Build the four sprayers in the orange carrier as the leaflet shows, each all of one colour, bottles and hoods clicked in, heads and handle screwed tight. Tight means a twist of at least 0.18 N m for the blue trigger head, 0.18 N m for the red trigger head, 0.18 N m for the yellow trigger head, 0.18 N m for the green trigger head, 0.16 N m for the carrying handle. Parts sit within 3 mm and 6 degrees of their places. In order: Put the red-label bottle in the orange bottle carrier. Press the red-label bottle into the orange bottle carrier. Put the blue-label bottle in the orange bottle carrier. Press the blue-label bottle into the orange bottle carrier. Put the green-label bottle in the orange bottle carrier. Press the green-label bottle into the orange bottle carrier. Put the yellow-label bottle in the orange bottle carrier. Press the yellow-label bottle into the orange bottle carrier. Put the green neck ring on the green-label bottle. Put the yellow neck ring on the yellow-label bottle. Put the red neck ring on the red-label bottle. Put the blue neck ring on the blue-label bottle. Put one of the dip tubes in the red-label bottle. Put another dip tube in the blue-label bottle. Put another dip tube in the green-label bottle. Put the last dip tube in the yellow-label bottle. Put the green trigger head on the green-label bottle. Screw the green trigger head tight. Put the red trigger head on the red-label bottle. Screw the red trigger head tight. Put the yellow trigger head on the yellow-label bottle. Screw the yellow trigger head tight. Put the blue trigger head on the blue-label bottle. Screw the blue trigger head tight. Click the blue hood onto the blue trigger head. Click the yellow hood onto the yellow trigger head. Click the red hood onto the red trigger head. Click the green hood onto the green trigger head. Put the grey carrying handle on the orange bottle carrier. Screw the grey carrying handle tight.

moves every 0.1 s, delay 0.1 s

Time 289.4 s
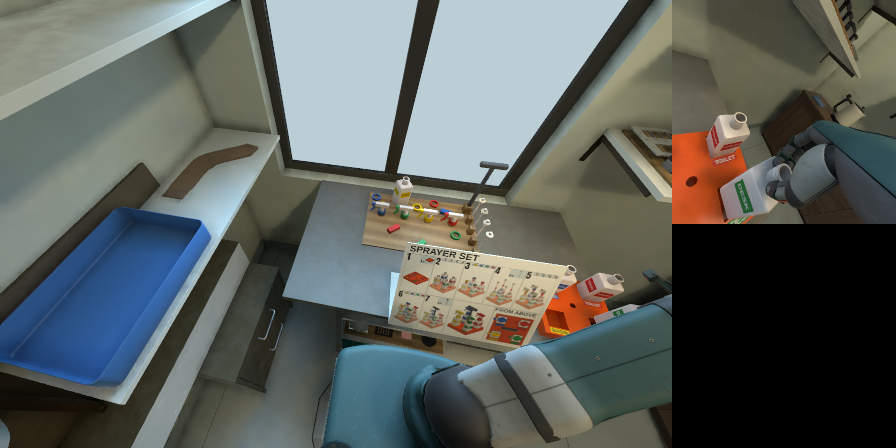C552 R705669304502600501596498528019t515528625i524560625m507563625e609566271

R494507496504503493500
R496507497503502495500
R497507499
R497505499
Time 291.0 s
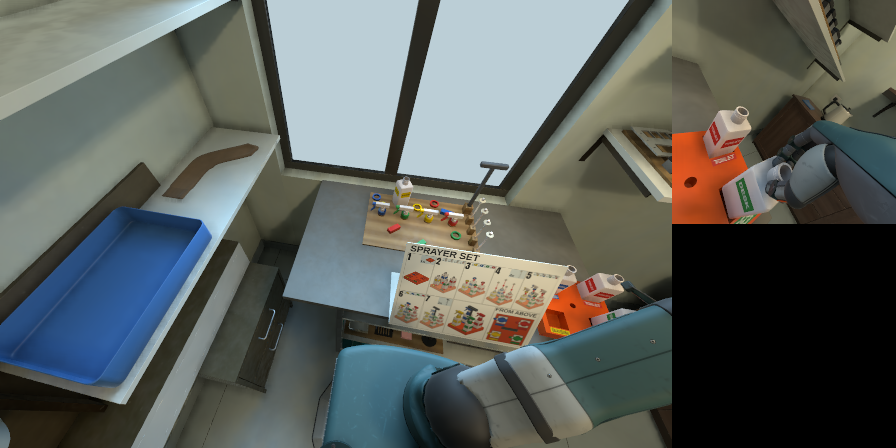C552 R702674302512599506596487524018t516529624i524560625m507562624e609565271

R501486500
R500483501t500510497i499497499m499495498
R500488501
hold
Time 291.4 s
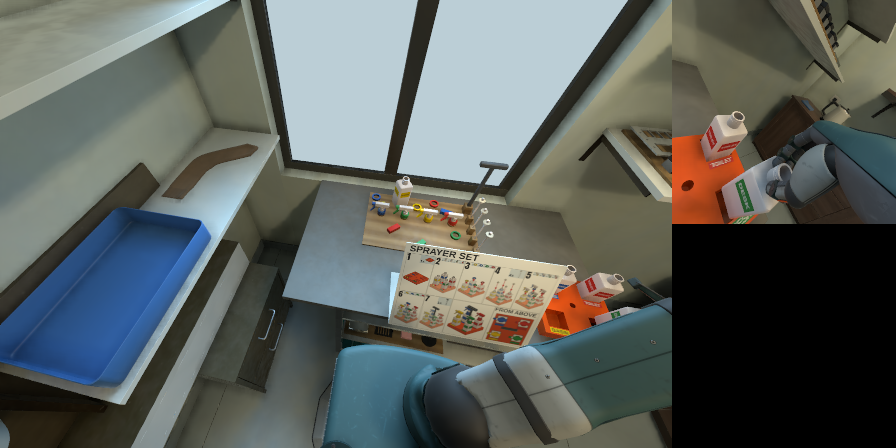C552 R702670302512599506596487524018t515529624i524560625m506563625e606563270

hold
hold
R501506502499499501500
R503512503498499502500
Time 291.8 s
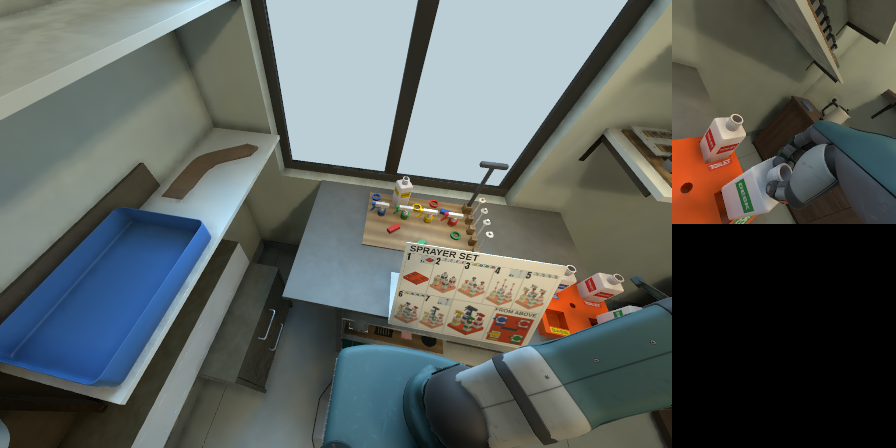C552 R702669303511599506596487524019t515529624i524561625m506563625e606562270

R503513502499499502500
R500508500
R496504498
R495502497
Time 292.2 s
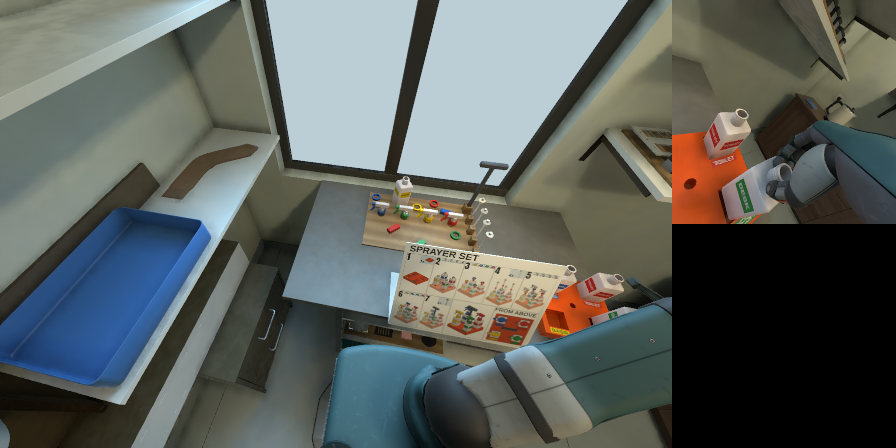C552 R703673303509599505596490526019t515529624i524561625m506563625e608565271

R497502498
R499503499
R501505501
R501506501t499510498
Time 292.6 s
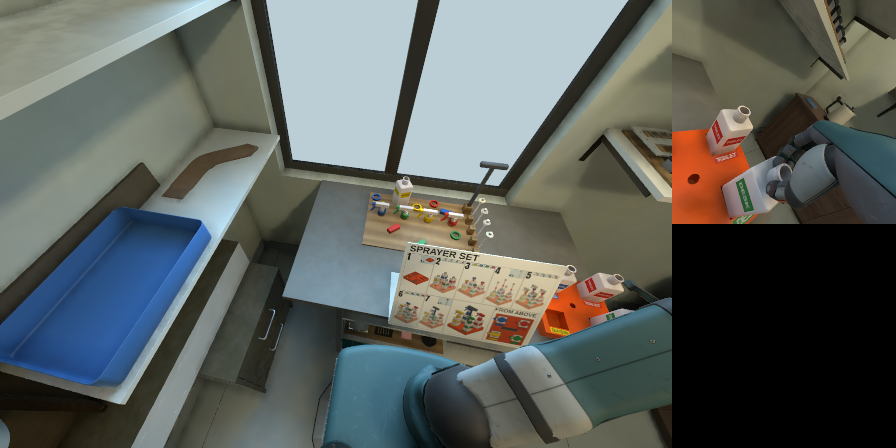C552 R702674302509599505596490526018t515529624i524560625m506563625e608565271

R501504501
hold
hold
hold
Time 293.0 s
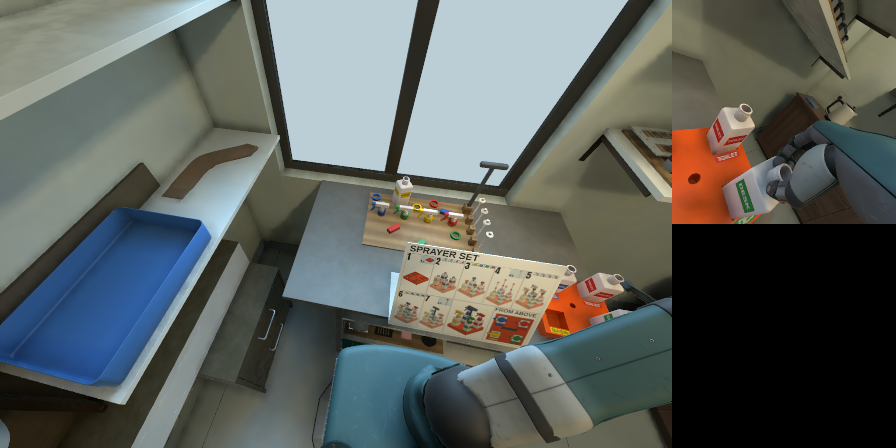C552 R702676303509599505596490526018t514529624i524560625m506563625e609566271

R505503504498498503500
R509506507496497506500
R509511506497498506500
R505512503498499503500t500507498i500497499m500496498
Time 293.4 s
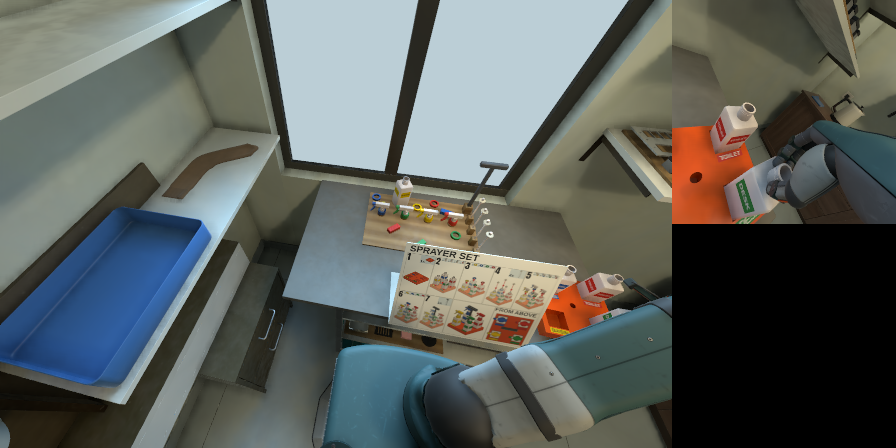C552 R704678304503600502596496529018t514529624i524560625m506563625e611569272

R501508501t500502500i500499500m500499500
Rt500499500i500501500m500501500
Rt500497500i500503500m500503500
R500500500500500500500t500496500i500505500m500505500
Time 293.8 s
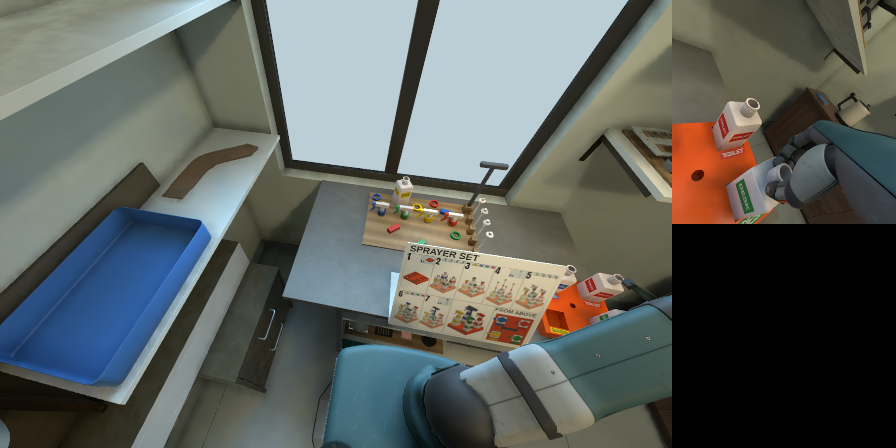C552 R705681305502600501596498529021t515527625i524562625m506565625e613572273

hold
Ri500503500m500501500
Ri500503500m501500500
hold
Rm500501500
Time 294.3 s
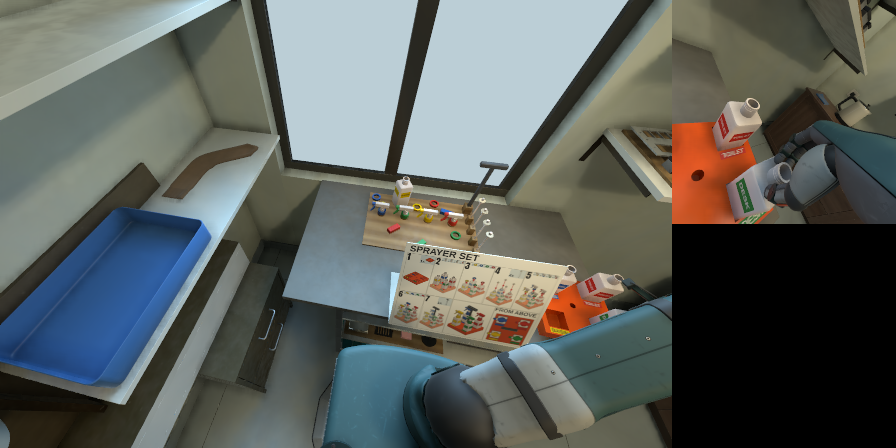C552 R705681305502600501596498529029t515524625i524567625m506568625e613572273

Ri500501500
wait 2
R500504500
R500509500
R500510500
R500513500
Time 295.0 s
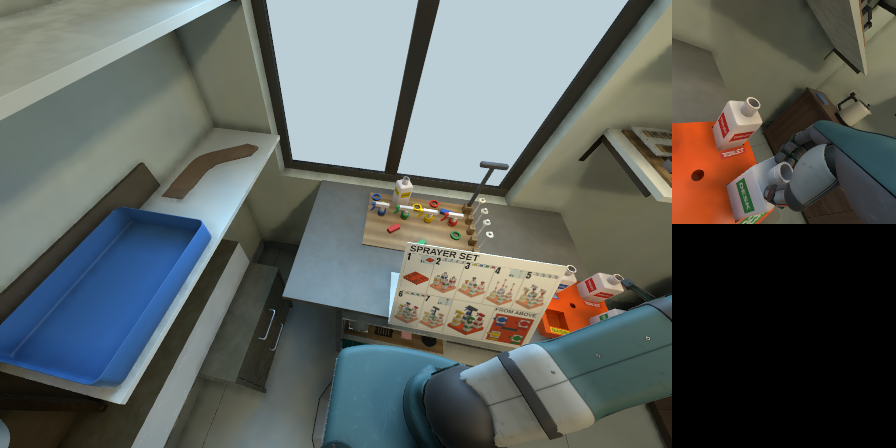C552 R705681305502600501596498529031t515523625i524569625m506569625e614573273

R500516500t500502499
R500518500t501503499
R499519500t501503500
R500517500t501501501i500501500
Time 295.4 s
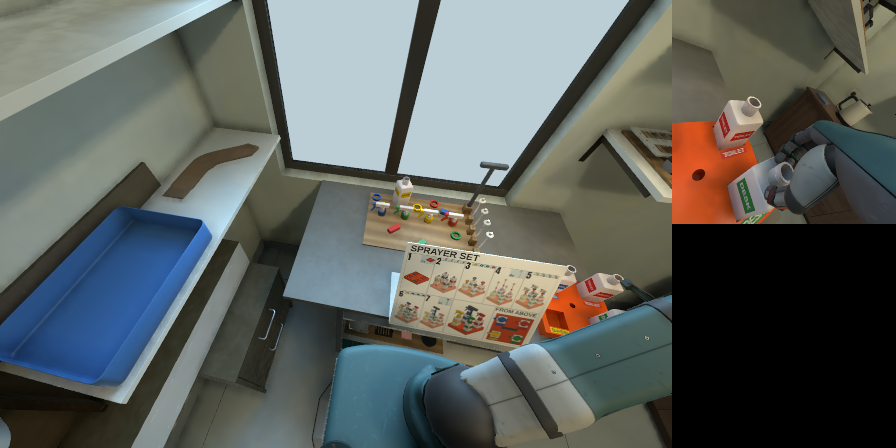C552 R706682306501600501596499529032t514523623i524569625m506569625e615573274

R500511500t502506500i499498500m500497499
R500504499t502512498i499495499m500494498
R500494499t502515497i499493499m500493498
R500484500
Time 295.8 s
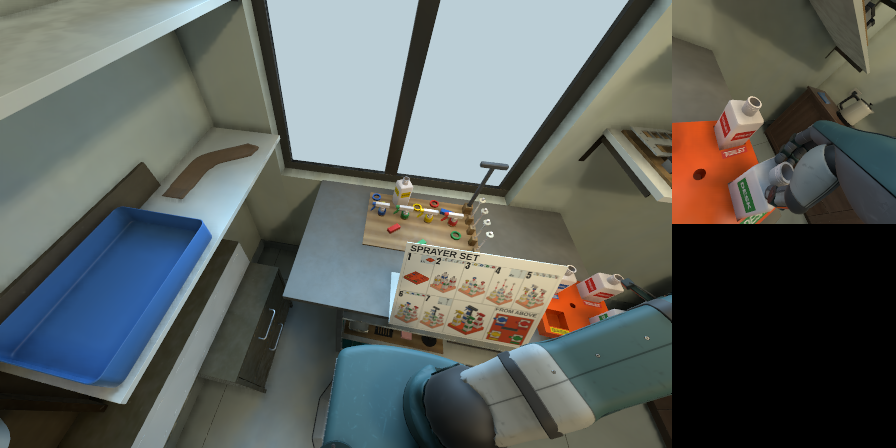C552 R705682305500600500596500529028t514524624i523567625m506566624e614573273

R500472500t501507499
R500469500t500504500i500499500m500497500
R501478499t500500501i500503500m500501500
R500494500t499490502i501507501m500507502
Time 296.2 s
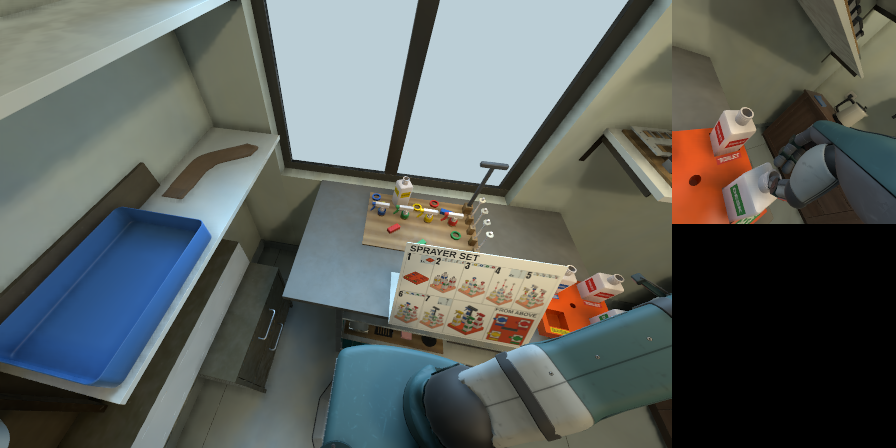C552 R705673305502600501596498529014t516534622i523562624m506563623e610568272

hold
hold
R491499509501499500500
R480497520502498500500
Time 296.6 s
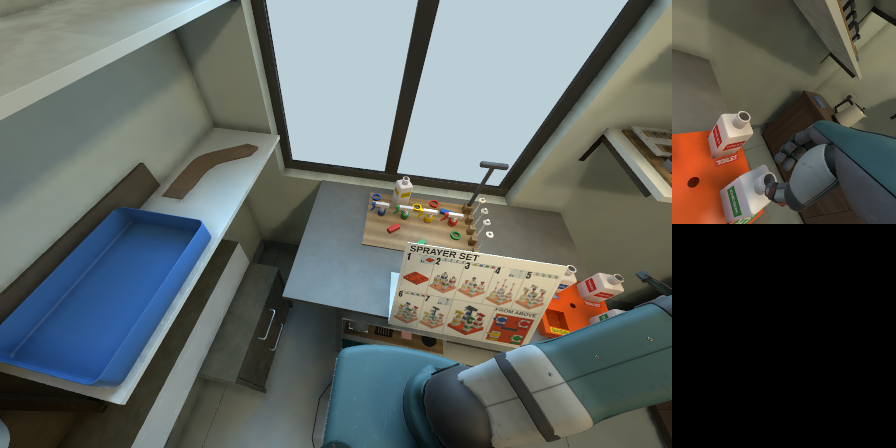C552 R705671305502600501596498529029t515525624i524569625m506569625e609567272

R470495531503497500500
R463494537504497500500
R460495541504496501500
R459495542504496501500
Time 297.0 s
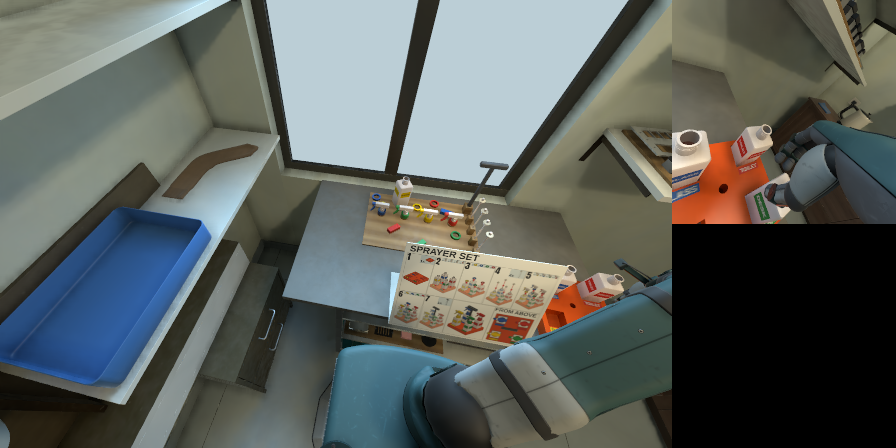C552 R694670316502600505594497533030t515525624i524569625m506569625e604562276

R459495543505496501500
R459494543505495501500
R459495543504495502500
R459496543504495502500
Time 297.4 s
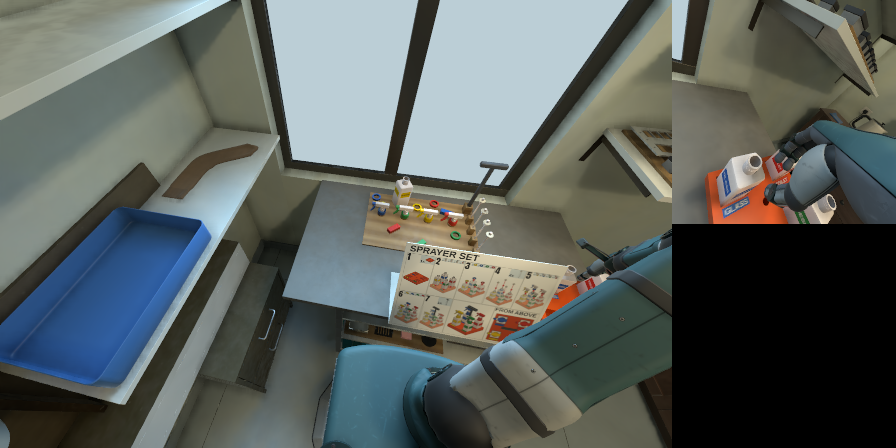C552 R677667334500599511592495538030t515525624i524569625m506569625e595557281

R458496544504495502500
R458497543504494502500
R458498543504494502500
R459498543505494502500
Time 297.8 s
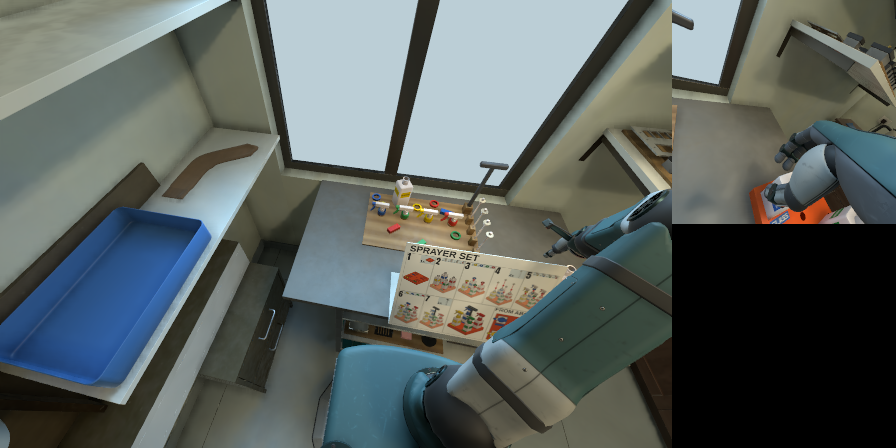C552 R660666351497599517589495545030t515525624i524569625m506569625e588554287

R458498544505495502500
R458499544504494503500t500493500i500506500m500506500
R458500543504494503500i500507500m500507500
R458500543504494503500
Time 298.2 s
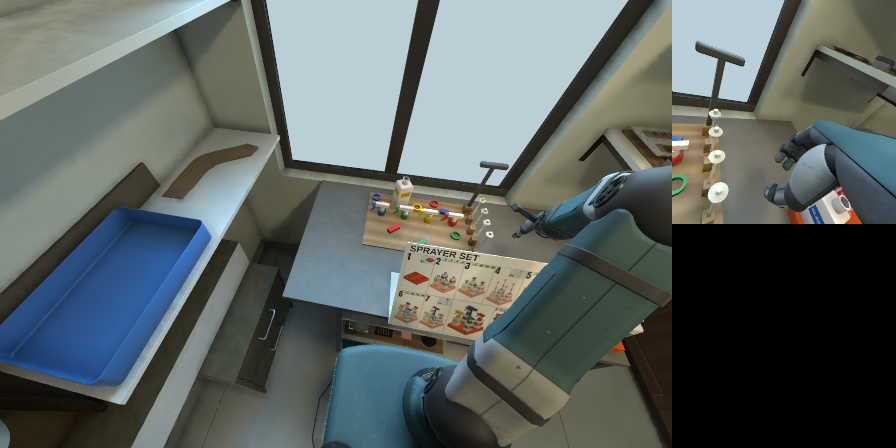C552 R643665369492597522585495552033t515523624i524571625m506571625e582554293

R458500543504495503500
R458501543504495503500
R458501543504495503500
R459501543504495503500
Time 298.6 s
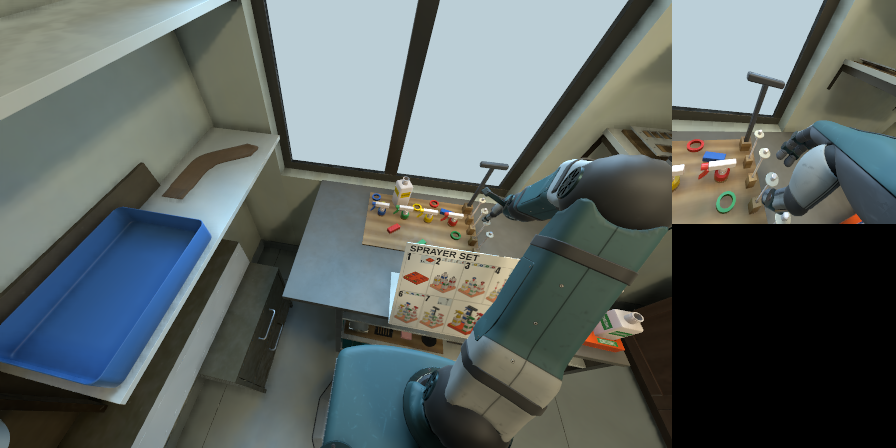C552 R626665387486595527581495559044t515518624i524576625m506576625e577556300

R458501542504495504500
R458501542504496504500
R459501542504496504500
R459501542504496504500
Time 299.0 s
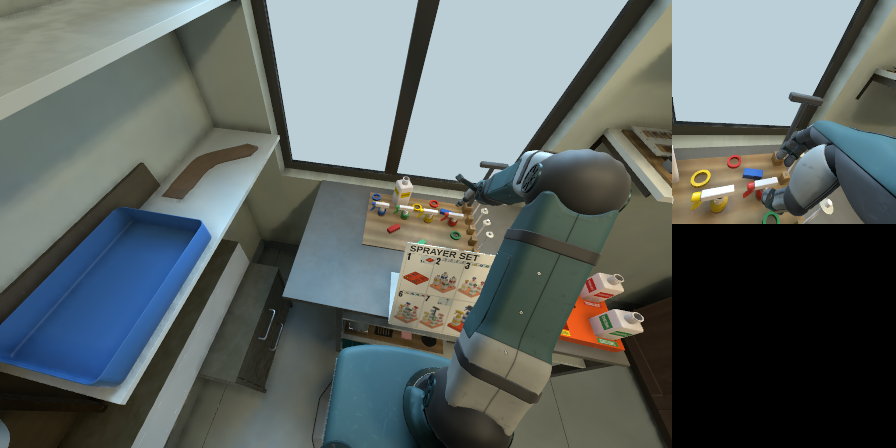C552 R609666405479593530577496564044t515518624i524576625m506576625e571560308

R459502542503496504500
R458502542503496504500
R459502542503496504500
R459502542503497504500
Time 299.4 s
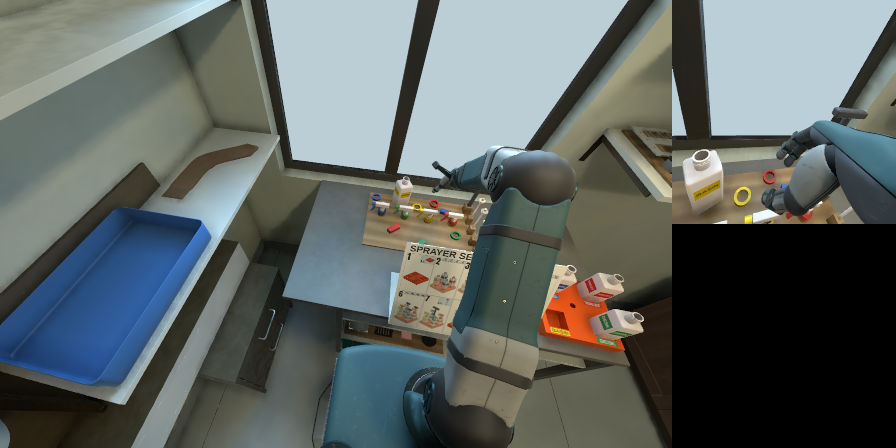C552 R592666422472590533573498568044t515518624i524576625m506576625e566567316

R461503541503497504500
R464504537503498504500
R473507527502499503500
R483510517502499502500
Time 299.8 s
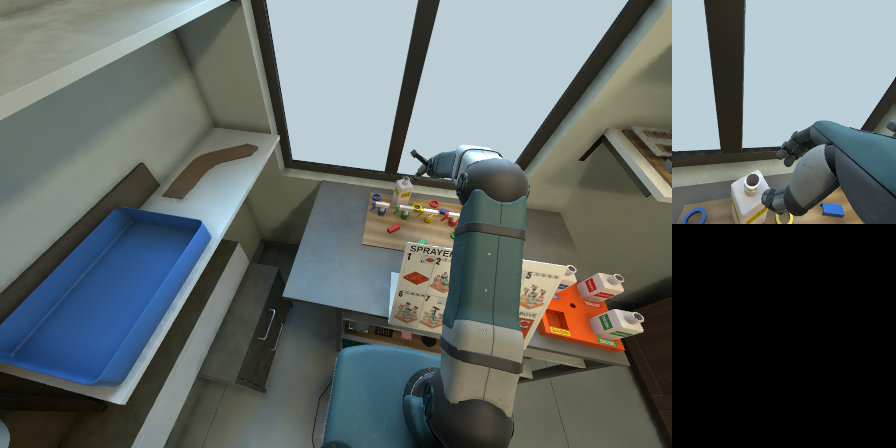C552 R575667439465587534570500571044t515518624i524576625m506576625e560577325

R492508508
hold
hold
hold
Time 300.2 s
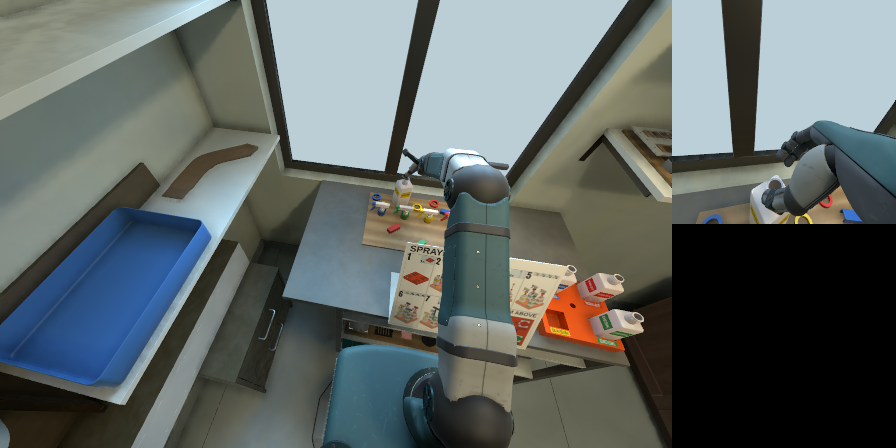C552 R570670444464586535569500572044t515518624i524576625m506576625e558582328

R500512500
R500523500
R500526500
R501520499t500505500i500496500m500495500
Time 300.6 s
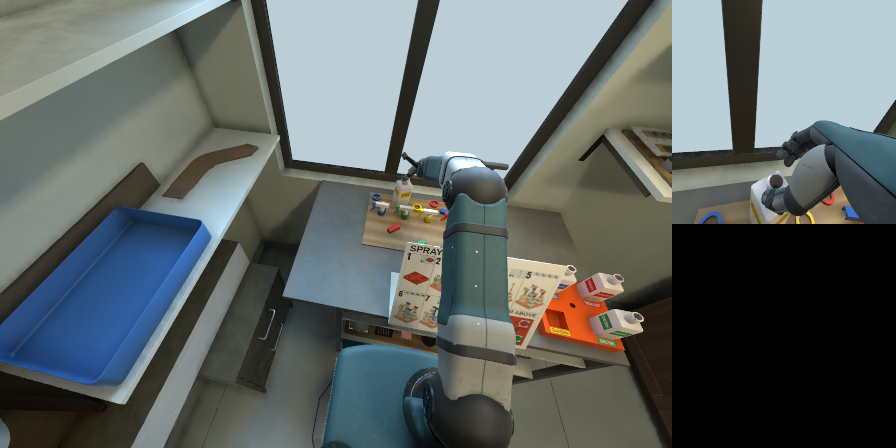C552 R570675444464586535569500572044t515518624i524576625m506576625e559585329

R501511499
Rt500505500i500496500m500495500
R500501500t500504500i500496500m500495500
Rt500504500i500496500m500495500
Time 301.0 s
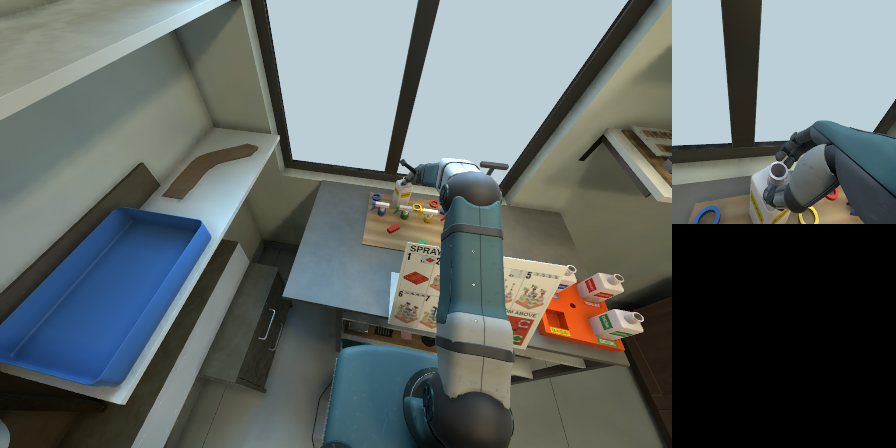C552 R570680444464586535569500572035t515523624i524572625m506572625e559588330

Ri500496500m500495500
Rt500504500i500496500m500495500
Rt500499500i500496500m500495500
Ri500496500m500495500
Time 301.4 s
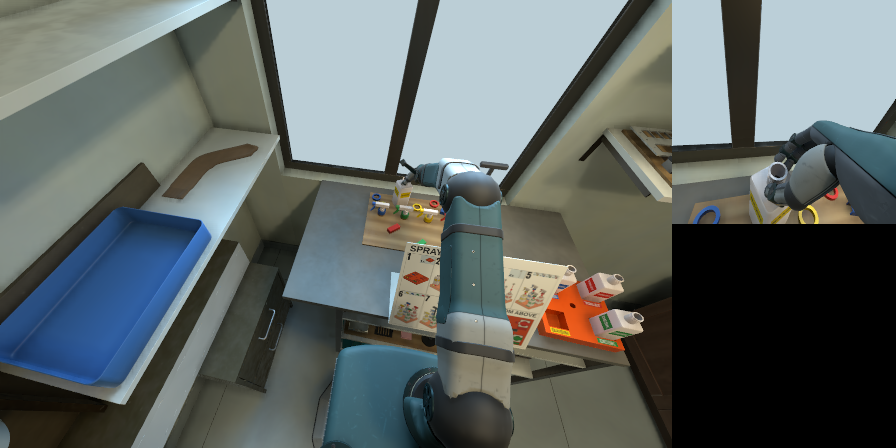C552 R571680444464586535569499572027t515526624i524567625m506566625e559588330

Ri500496500m500495500
Ri500496500m500495500
Ri500496500m500494500
Ri500496500m500494500
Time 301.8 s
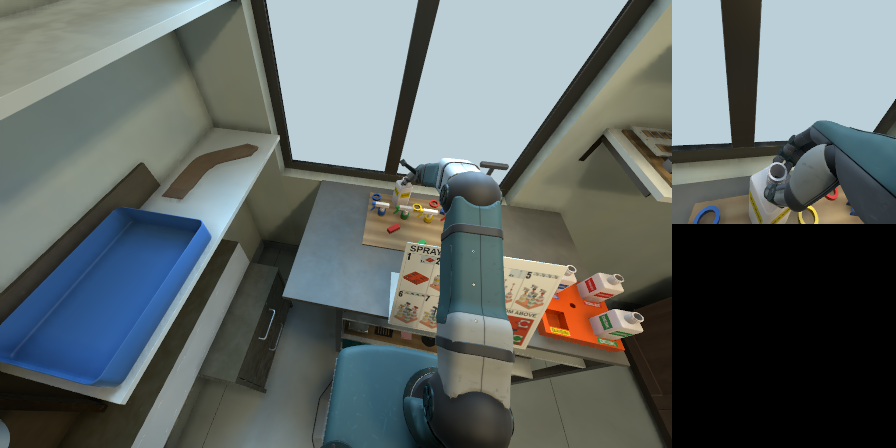C552 R571680444464586535569500572023t515524624i524562625m507561626e559588330

Ri500495500m500499499
Ri500495500
Rt500505500i500499500m500497499
Rt501508499i499499499m500495499
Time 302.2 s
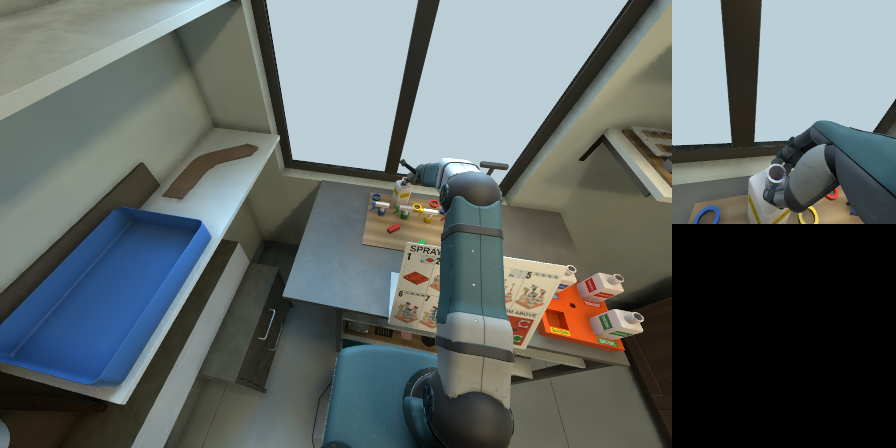C552 R571680444464586535569500572022t515522625i524559626m507559625e559588330

Ri499498498
hold
R499501501496495496500
R499501502492489491500
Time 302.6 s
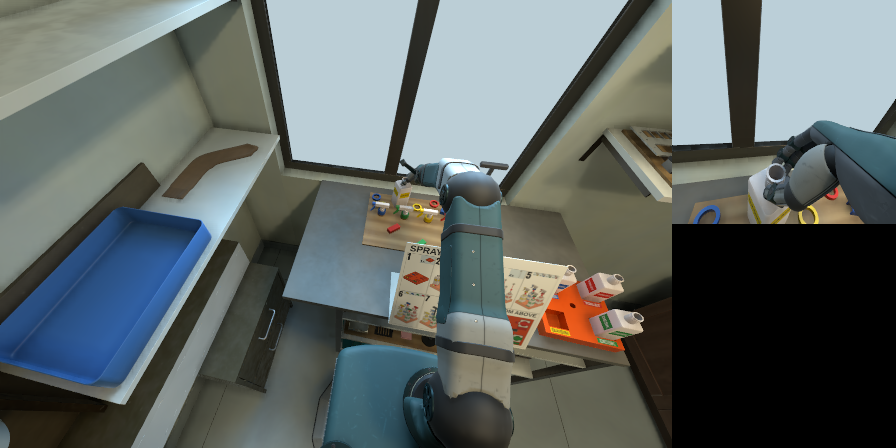C552 R570680444464587535569500572020t515523625i524559625m507558626e559588330

R498500503490485488500t500506499
R498500503490483487500i499498500m499497499
R498500503492482486500t498506499
R498500502493481486500
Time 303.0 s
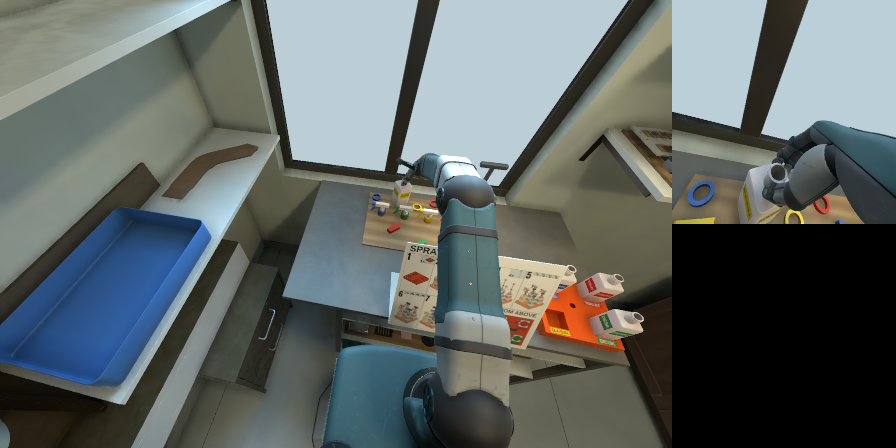C552 R570681444475596515551500586020t517523625i524559625m506557625e559591332

R497500502494481486500
R497500502495481487500
R497500502496482488500t497505499
R497500501497485489500t498504499m500498499
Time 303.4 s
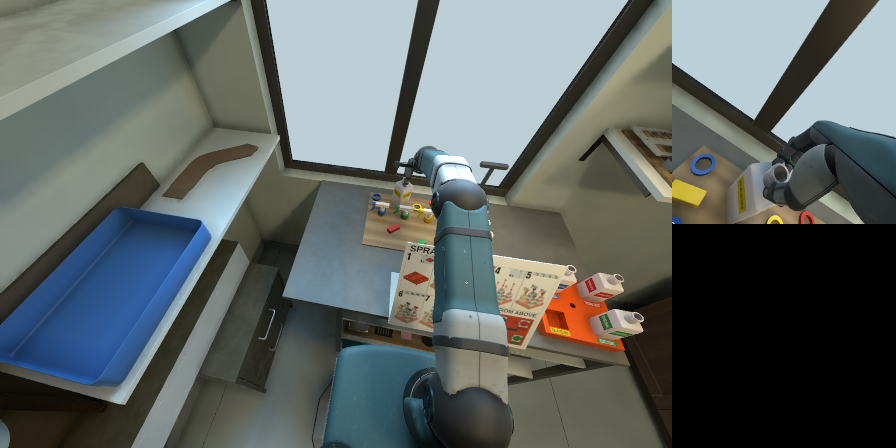C552 R570680444492600502526500597020t516524625i523559625m506557626e558595333

R498500501499491493500t500501500i500499500m500499500
Rt501499500i500501500m500501500
R500500500t501497500i500504500m500503500
R500500500500500500500t500495500i500506500m500505500
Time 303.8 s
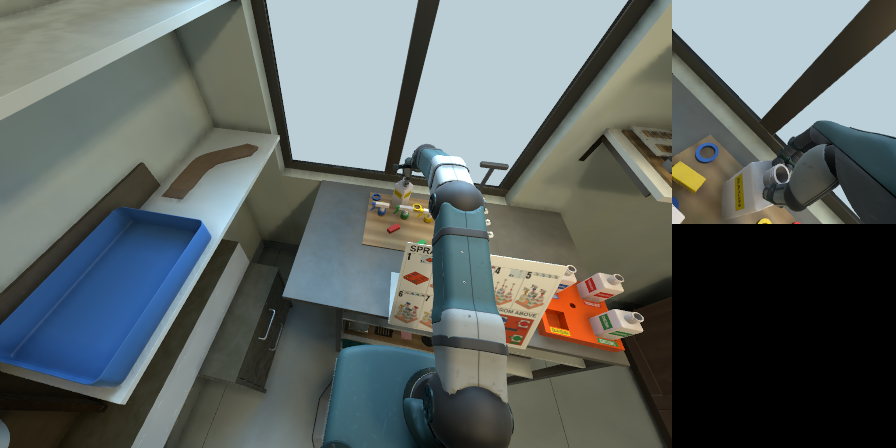C552 R570681445500600500515500599022t516522625i523560626m506558626e557597334

Rt500494500i500511500m500514500
Rt499499500m500511500
Rt499503500
hold
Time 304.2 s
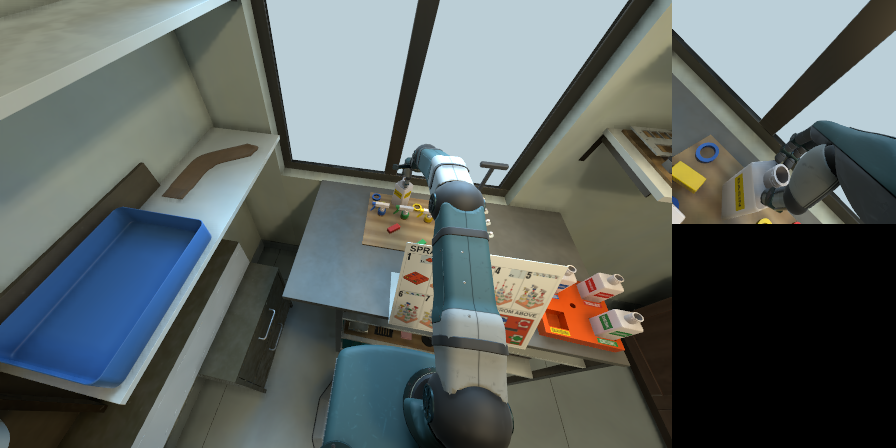C552 R570681444500600500514500599038t516518625i523571625m506571626e557597334

hold
hold
Rt500501500
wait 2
R500500499501504503500
R501500498501507505500
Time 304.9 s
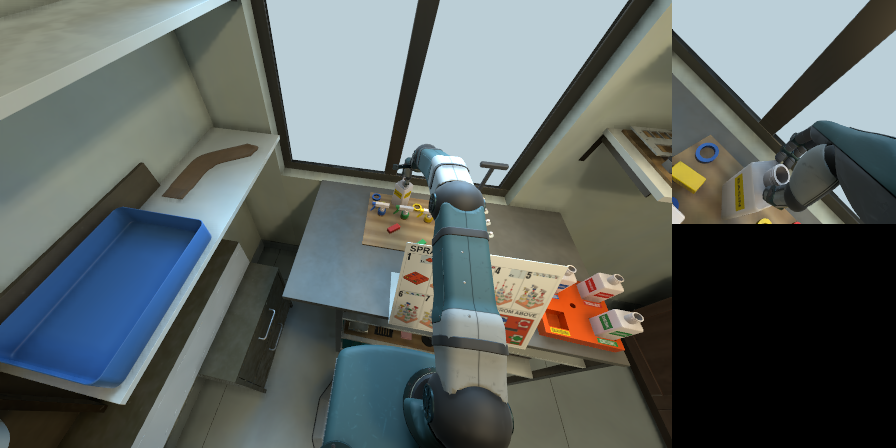C552 R570681444500600500515500599035t515522625i523572625m506571626e557597333

R501499498502510507500
R501499498502511508500
R500500498502510507500
R500500498501508506500
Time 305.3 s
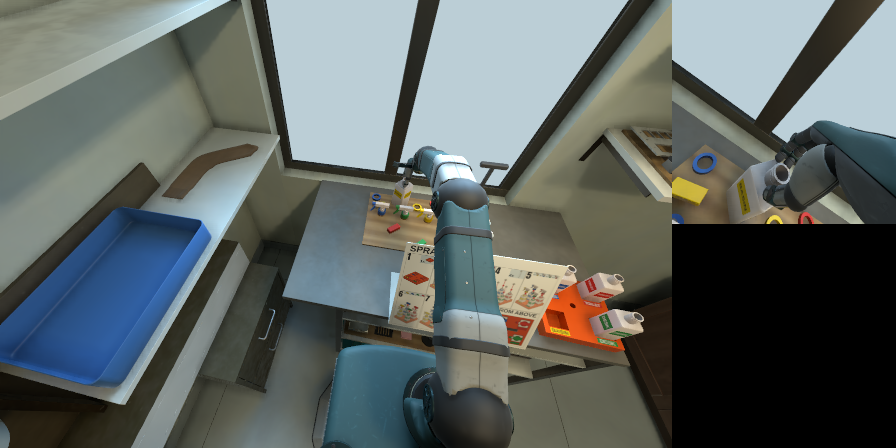C552 R570680444490599504529499596035t515522625i523572625m506571626e558595333

hold
hold
hold
Rt500507500i500495500m500494500
hold
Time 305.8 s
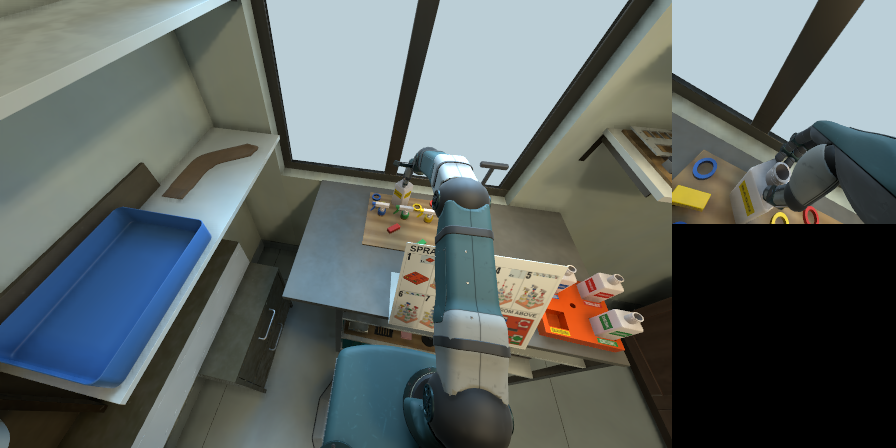C552 R569680443486599505534500594034t515522625i523571625m506571626e558594332

Rt500506500i500495500m500494500
Rt500506500i500494500m500494500
Rt500501500i500495500m500494500
Rt500500499i500494500m500499499
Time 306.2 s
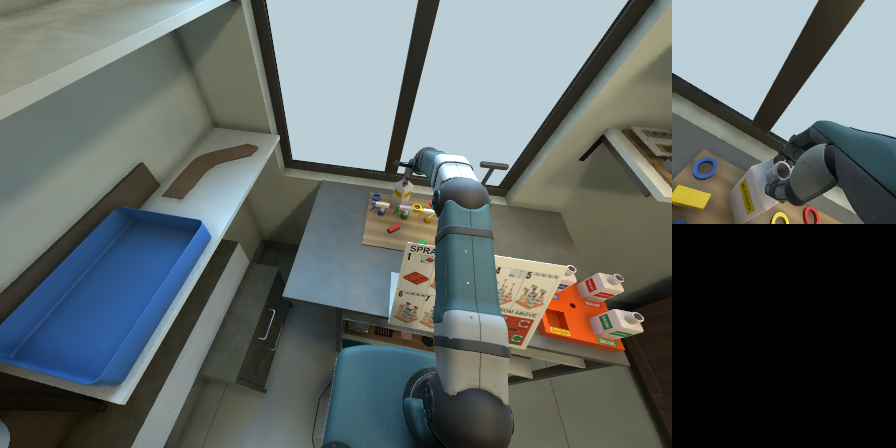C552 R569680443486599505534500594021t515528625i524564626m506564626e558594332

Rt500507498i500499499m500497498
Rt500511497i500499499m500497498
R500500500500497498500t500509498i500500499
R499500500499492494500t500507499m500497499
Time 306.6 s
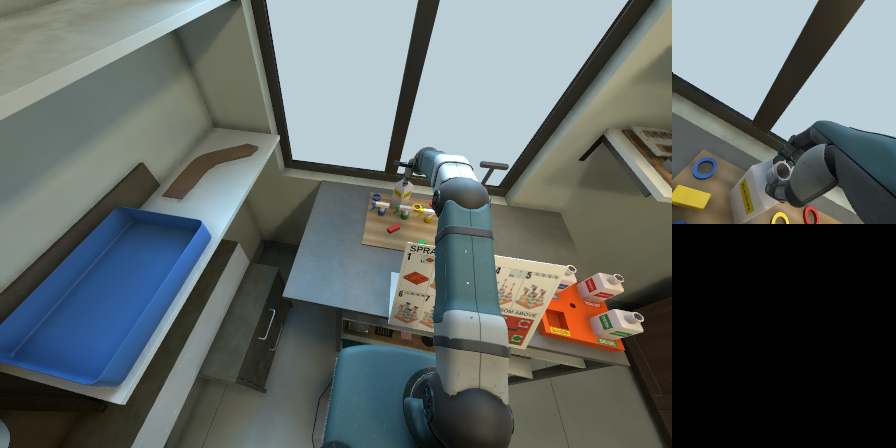C552 R569680443486599505534500594020t515529625i524564625m506564626e558594332

R498501501498487491500t500506499
R498500501497486490500i499498500
R499500500498489492500t500503499i500499500m500498499
Rt500500499i501500500m500499500
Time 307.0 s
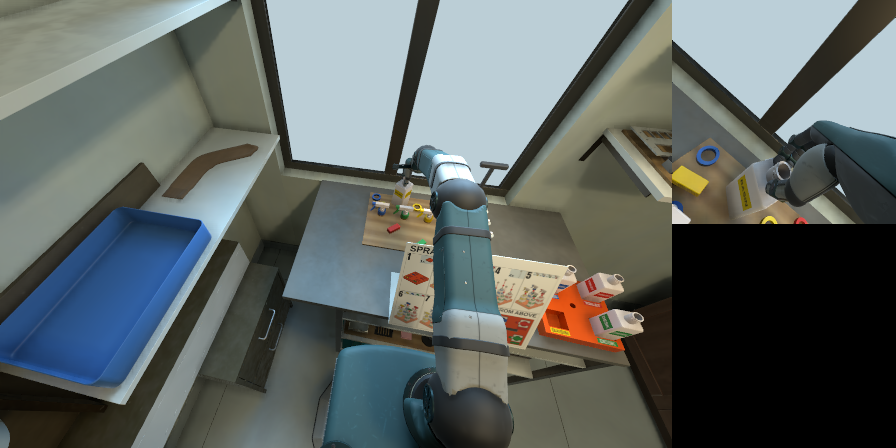C552 R569680444498600501517500599020t515529625i524564626m506564626e557595333

Rt500498500i500502500m500502500
Rt500496500i500505500m500504500
Rt500493500i500507500m500508499
R500500500t500495500i500505500m500506500
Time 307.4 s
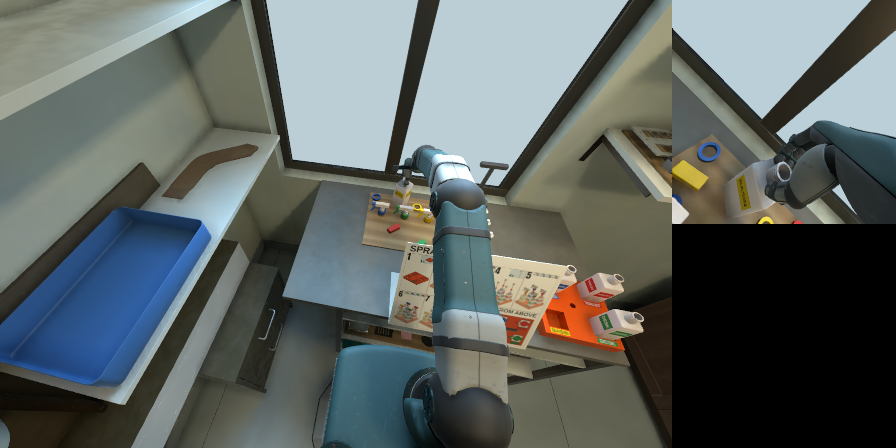C552 R569681444500600500515500599027t515526625i524567626m506567626e557595333

Rm500503500
hold
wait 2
R500500501
R501499501t500506500i500494500m500494500
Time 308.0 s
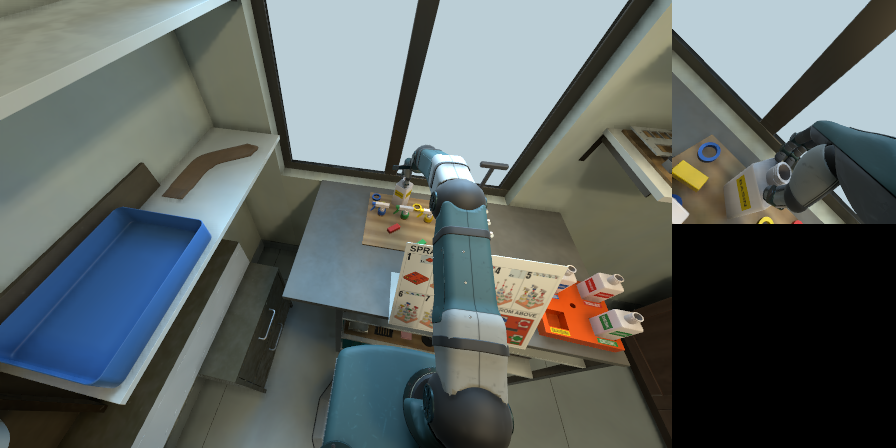C552 R569681444500600500515500599035t515522625i524571626m506572626e557595333

hold
Rt500506500i500494500m500494500
R500500500t500505500i500494500m500494500
Rt500505500i500494500m500494500
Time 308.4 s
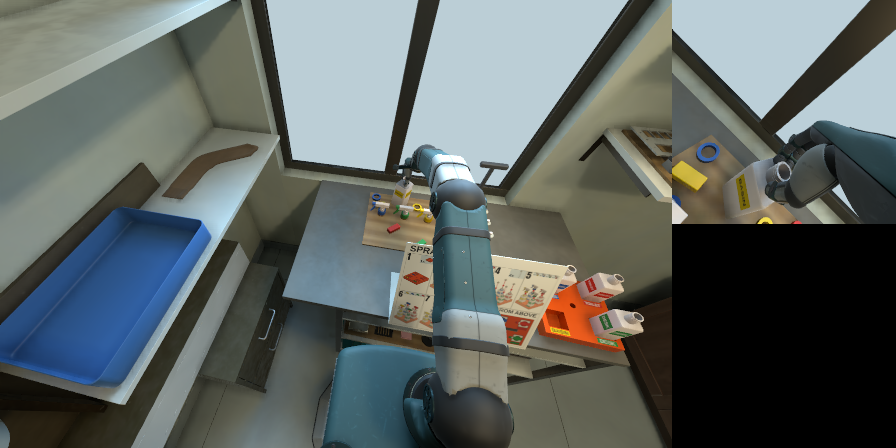C552 R569680444500600500515500599023t515528625i524565626m506565626e557595333

Rt500500499m500499500
Rt500507498i499497499m500497498
Rt501514496i498496498m500495497
Rt502518495i498494498m499493497
